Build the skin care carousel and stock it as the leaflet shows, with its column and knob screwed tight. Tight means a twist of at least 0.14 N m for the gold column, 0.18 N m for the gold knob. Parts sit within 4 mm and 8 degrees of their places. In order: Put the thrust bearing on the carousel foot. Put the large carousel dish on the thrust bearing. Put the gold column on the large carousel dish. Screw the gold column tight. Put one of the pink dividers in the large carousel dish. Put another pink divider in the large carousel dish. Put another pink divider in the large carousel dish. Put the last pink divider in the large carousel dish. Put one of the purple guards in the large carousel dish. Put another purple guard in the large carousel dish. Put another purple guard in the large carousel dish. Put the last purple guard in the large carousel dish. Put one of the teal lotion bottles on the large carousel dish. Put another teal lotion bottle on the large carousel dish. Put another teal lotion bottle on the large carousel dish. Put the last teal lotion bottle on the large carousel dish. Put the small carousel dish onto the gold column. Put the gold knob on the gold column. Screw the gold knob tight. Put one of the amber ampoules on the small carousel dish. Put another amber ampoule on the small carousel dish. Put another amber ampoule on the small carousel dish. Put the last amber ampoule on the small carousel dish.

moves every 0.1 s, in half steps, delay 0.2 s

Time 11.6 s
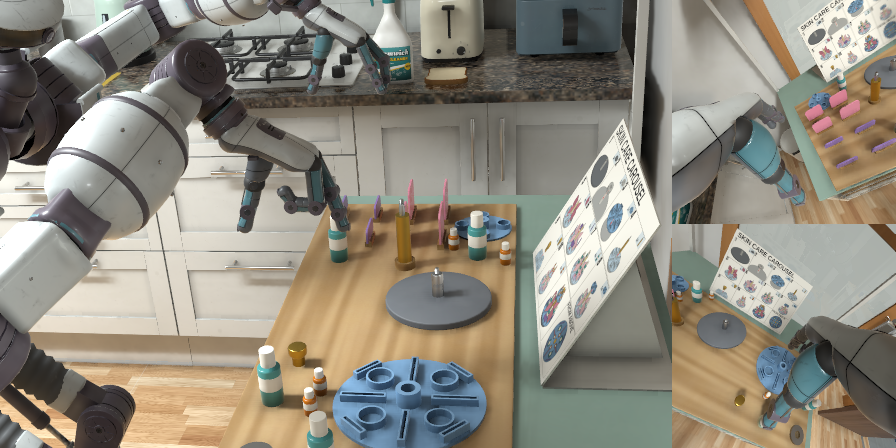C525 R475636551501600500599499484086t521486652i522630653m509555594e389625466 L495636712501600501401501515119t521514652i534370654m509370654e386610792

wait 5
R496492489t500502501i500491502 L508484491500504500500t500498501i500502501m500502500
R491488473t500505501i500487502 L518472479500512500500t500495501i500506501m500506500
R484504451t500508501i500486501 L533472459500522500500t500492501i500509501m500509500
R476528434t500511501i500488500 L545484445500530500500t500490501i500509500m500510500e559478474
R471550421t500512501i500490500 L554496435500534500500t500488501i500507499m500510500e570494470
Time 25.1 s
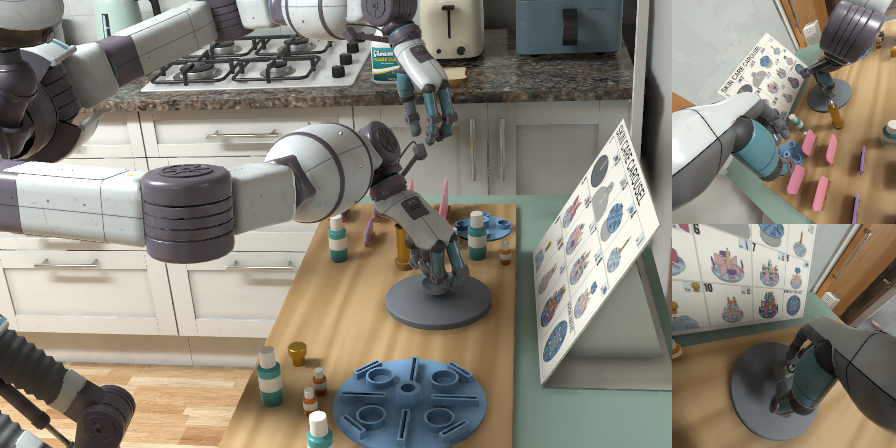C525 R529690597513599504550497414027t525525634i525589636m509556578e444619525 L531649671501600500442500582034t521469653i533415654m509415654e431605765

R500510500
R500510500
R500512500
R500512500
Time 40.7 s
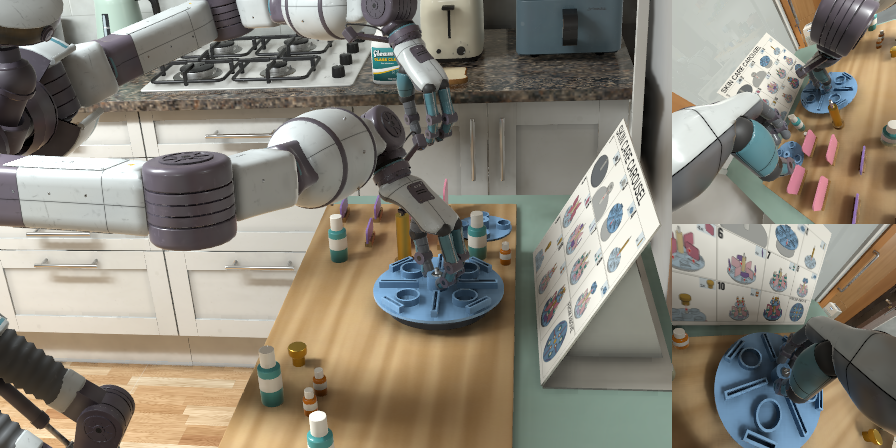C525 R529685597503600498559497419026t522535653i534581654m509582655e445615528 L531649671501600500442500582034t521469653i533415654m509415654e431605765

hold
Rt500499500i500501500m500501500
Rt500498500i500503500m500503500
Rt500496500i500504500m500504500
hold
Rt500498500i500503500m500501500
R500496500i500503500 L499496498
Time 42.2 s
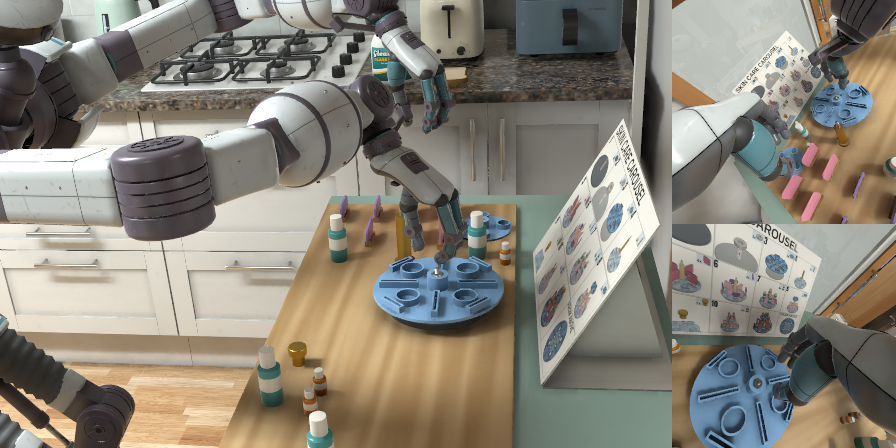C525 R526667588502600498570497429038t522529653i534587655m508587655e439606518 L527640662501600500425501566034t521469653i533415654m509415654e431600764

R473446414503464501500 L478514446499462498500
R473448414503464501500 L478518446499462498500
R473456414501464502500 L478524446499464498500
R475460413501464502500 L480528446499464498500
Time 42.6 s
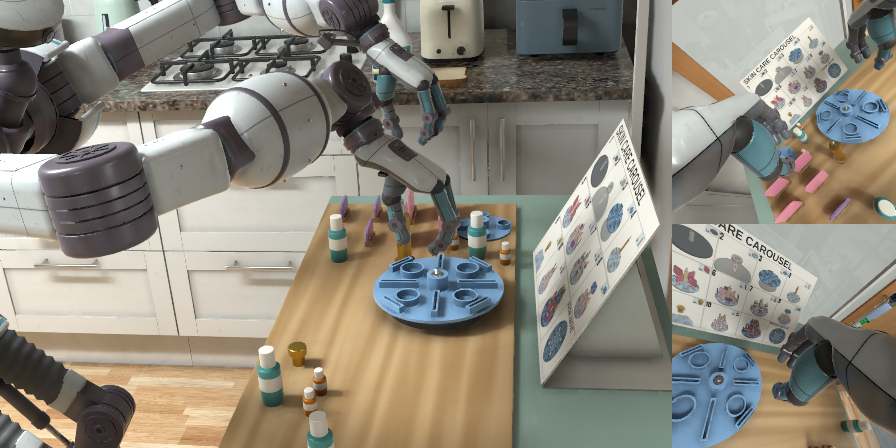C525 R520655571502600499586497449038t521529653i534587655m509587655e425600497 L523642651503600500410503543034t521469653i533415654m509415654e434595760

R475464413503464501500 L480536446500462500500e538486449
R473468414503464503500 L480542448500464500500e539484445
R473474412503464501500 L482544451502468499500
R473480414503464501500 L483546461502474499500
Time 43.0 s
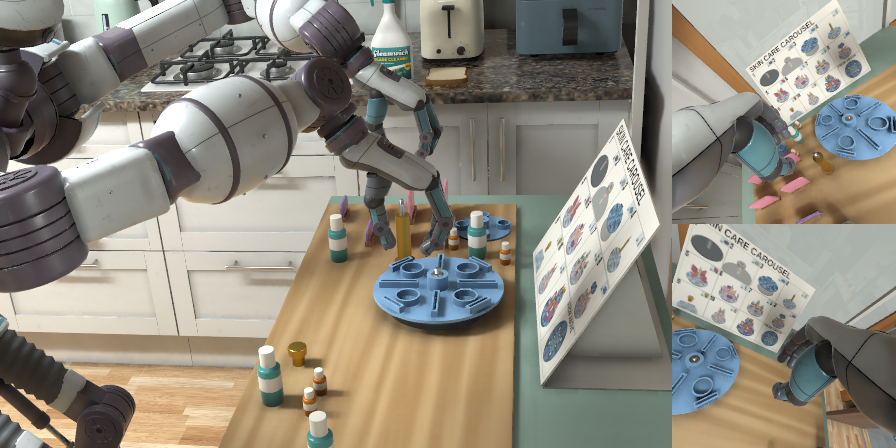C525 R515646553502600499596498474038t521529653i534587655m509587655e408600481 L519649640504600500402504518034t521469653i533415654m509415654e441593751

R474488416501464502500e425516453 L490542476500482500500
R476496422501466502500e435514463 L496534489500490500500
R480510433501472502500e443518468 L499518496
R482522447503478501500e456522477
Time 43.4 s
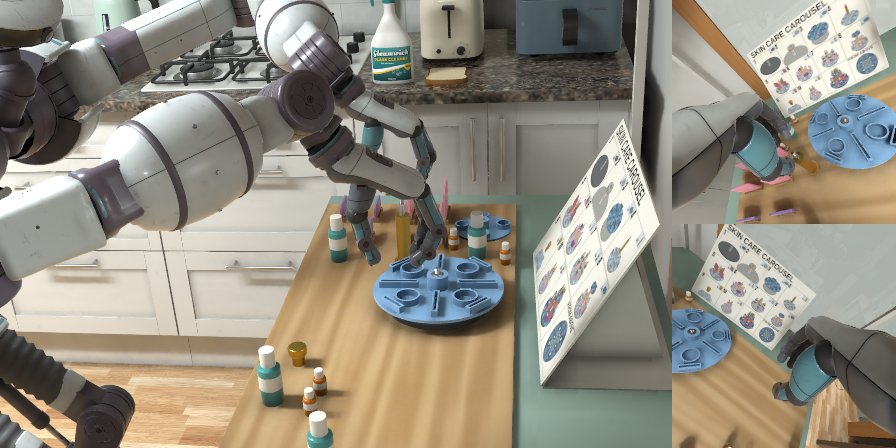C525 R510643537501600499600499497038t521529653i534587655m509587655e391603469 L516657633504600501400504502034t521469653i533415654m509415654e448592742

R489528466503486501500e472514486
R494530483501492502500e487516492
R501518496e495506497
Re502504499
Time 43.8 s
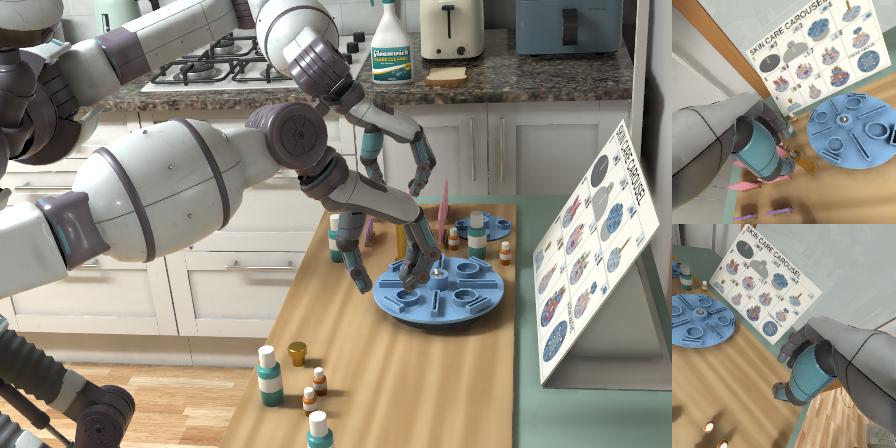C525 R506647525500600500599500514038t521529653i534587655m509587655e382607464 L516659632504600501400504500034t521469653i533415654m509415654e449593741

hold
hold
hold
R500500500
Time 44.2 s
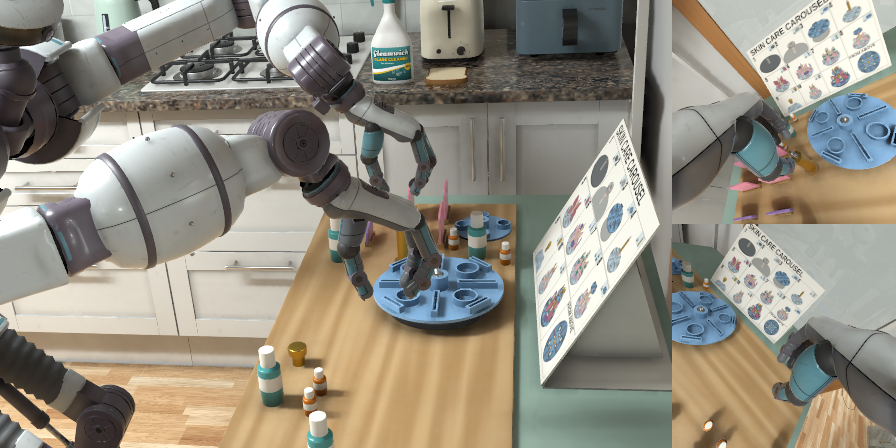C525 R507649525500600500599500515038t521529653i534587655m509587655e382608464 L516658632505600501400505500034t521469653i533415654m509415654e448593741

L500504500500492500500
L502510499500478500500
L502516499500470500500
L504520499501466497500
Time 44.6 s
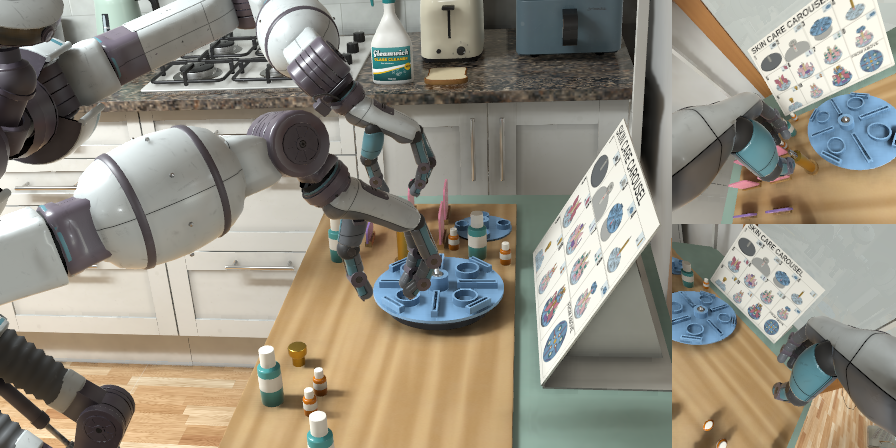C525 R506649525500600500599500515038t521529653i534587655m509587655e382608464 L516659632504600501400504496034t521469653i533415654m509415654e449593741

L504526499501466497500e521500461
L502536499502468499500e522504459
L502546499500476500500e519514468
L502550499500488500500
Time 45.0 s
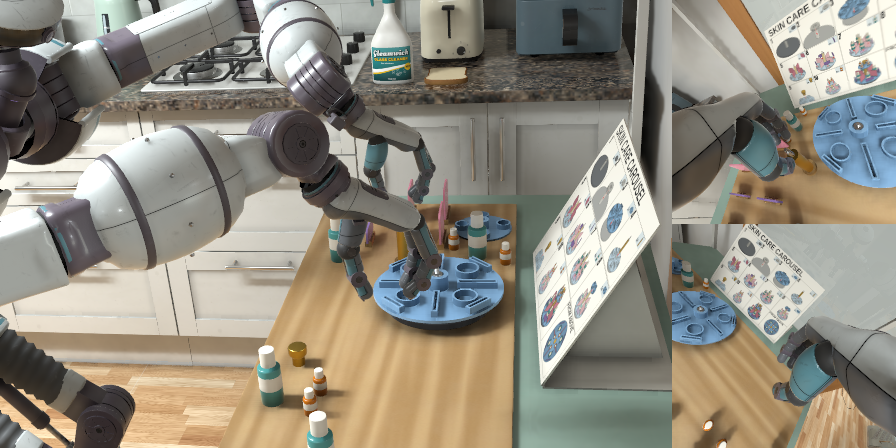C525 R506649525500600500599500515038t521529653i534587655m509587655e382608464 L517664632505600501404506473034t521469653i533415654m509415654e453594734

L501548502
L501536502
L500524500
hold
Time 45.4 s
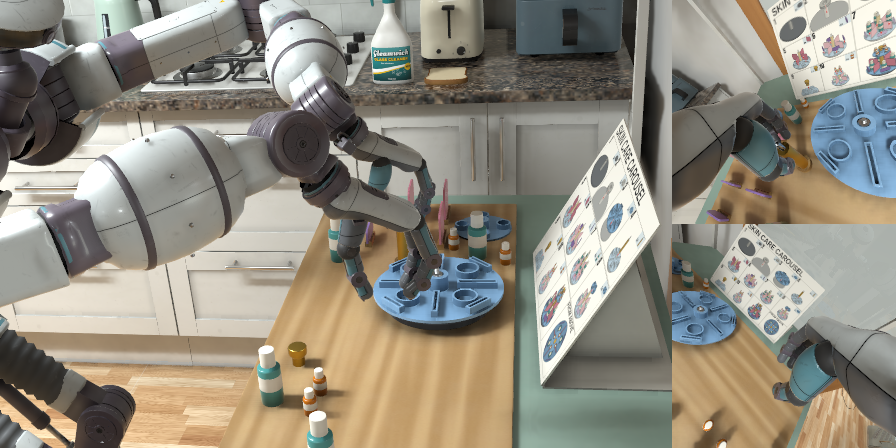C525 R506649525500600500599500515038t521529653i534587655m509587655e382609464 L517673632505600502407505465034t521469653i533415654m509415654e456598730

L500502500
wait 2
Lt500497500i500503500m500503500
Lt500496500i500504500m500504500
Li500504500m500504500
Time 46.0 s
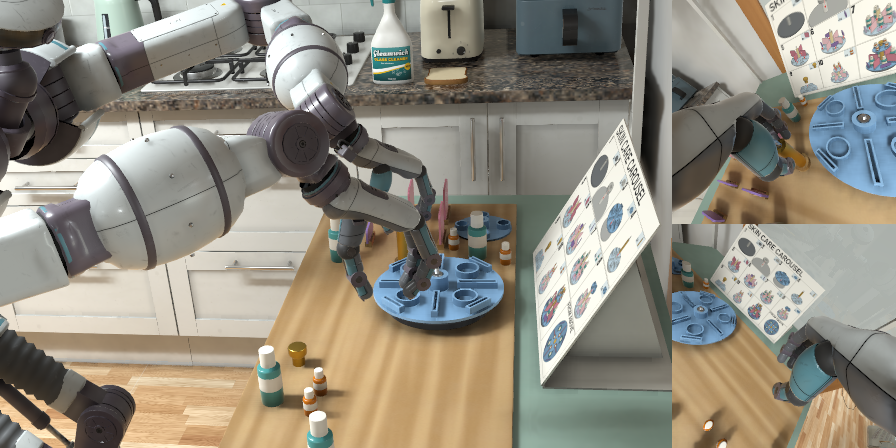C525 R506649525500600500599500515038t521529653i534587655m509587655e382609464 L517676632505600502406505465034t521469653i533415654m509415654e456599730

Lt500496500i500504500m500504500
Li500504500m500504500
Lt500497500i500504500m500504500
Lt500497500i500505500m500504500
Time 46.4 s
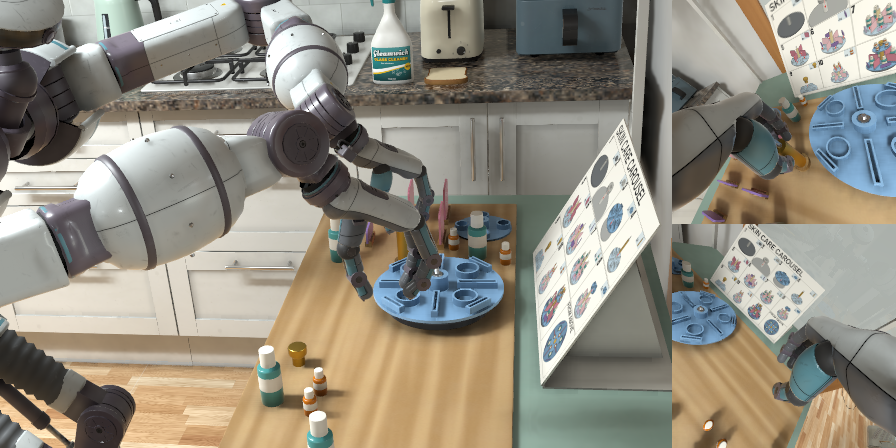C525 R506649525500600500599500515038t521529653i534587655m509587655e382609464 L517676632505600502406505465026t521466653i533418654m509419654e456599730

Lt500500501i500505500m500504500
Lt500501500i501500500m500504500
Lt501495499i500501500m500501500
Lt502485496i499505498m500503498
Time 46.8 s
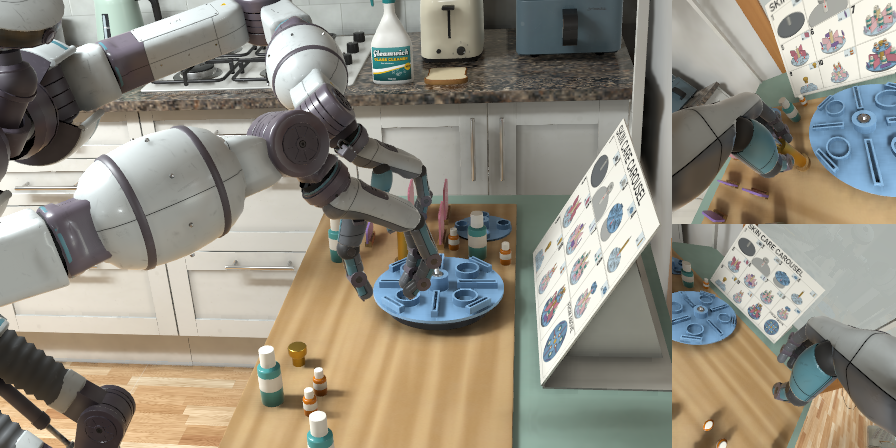C525 R506649525500600500599500515038t521529653i534587655m509587655e382609464 L517676632505600502406505465020t521463653i534423655m509423654e456599730

Lt502478493i498510497m500507496
L500492500t501484495i499508497m500506497
L500474500t501484496i499509497m500508497e496484501
L499462498t501484495i498510497e496478499
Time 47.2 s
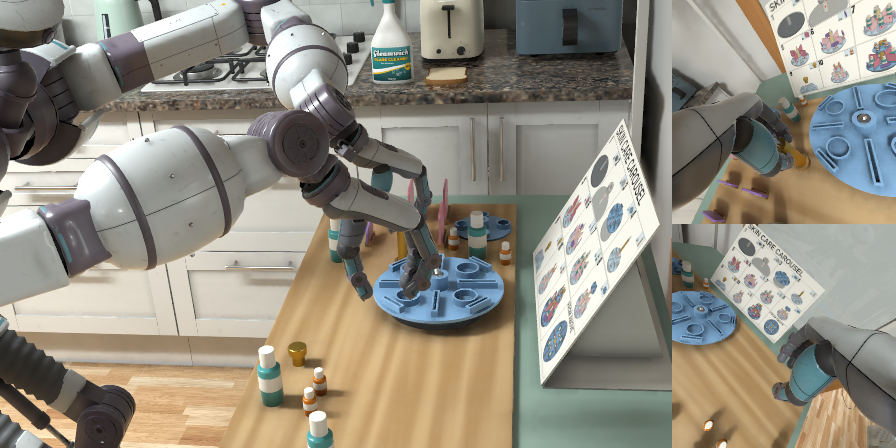C525 R506649525500600500599500515038t521529653i534587655m509587655e382609464 L517676632505600502406505465016t522461653i534424655m509424654e456599730

L497462499t501482495m499509497e496480499
L497476499t502479494i498511497m499510496e497488499
L500486500t502478493i498512496
Lm499510495
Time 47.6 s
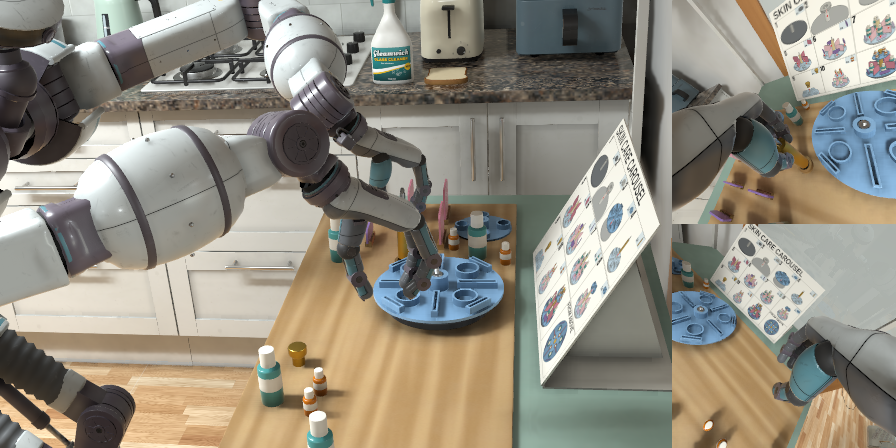C525 R506649525500600500599500515038t521529653i534587655m509587655e382608464 L517671632505600502407506465016t522461653i534424654m509425654e455596730

hold
hold
L503478491500496500500
L506458481500490500500
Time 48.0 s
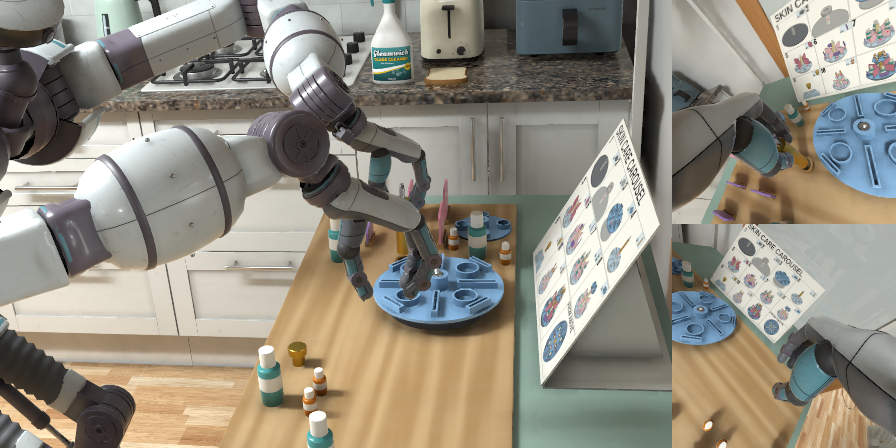C525 R506649525500600500599500515038t521529653i534587655m509587655e382608464 L517668632505600502406505465015t522461653i534425655m508425654e455595731

L512446460502480499500
R499500498 L514448442502472499500e526468415
L519454430502466499500e530470395
L521462430501464497500e529480391
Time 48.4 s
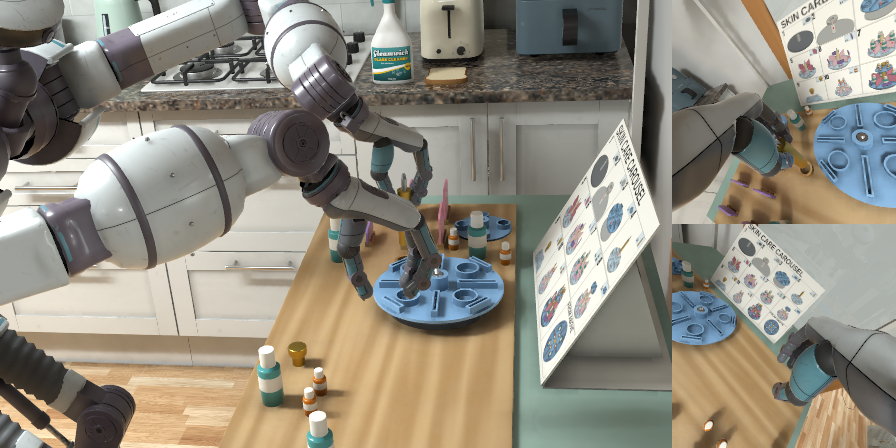C525 R506649525500600500599500515038t521529653i534587655m509587655e382608464 L519662629505600502409506458015t522461653i534425655m508425654e457592725

L521472430503464497500e525484386
L521480432503464497500e521488385
L521488430502464499500e511474380
L521496430501466497500e500462380
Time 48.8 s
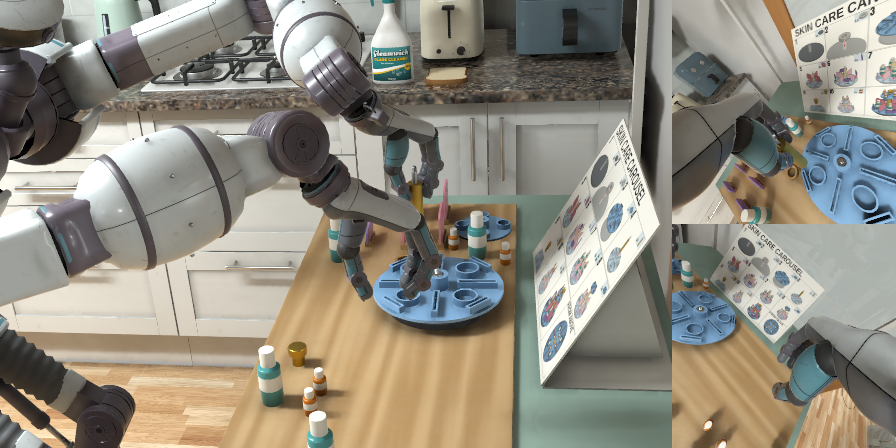C525 R506649525500600500599500515038t521529653i534587655m509587655e382608464 L523653614506600504423507437015t522461653i534425655m508425654e463588703

L517506437501470497500e497472389
L513516451501474497500e501496407
L511524471501484497500e502508442
L506528487501492497500
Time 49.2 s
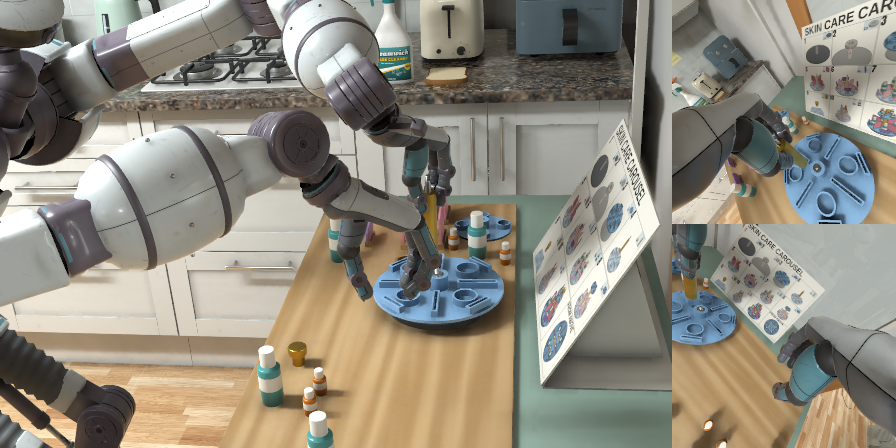C525 R506649525500600500599500515038t521529653i534587655m509587655e382608464 L527653600505600506441508420015t522461653i534425655m508425654e464582679

hold
L500504500t501478493m500509496
hold
hold
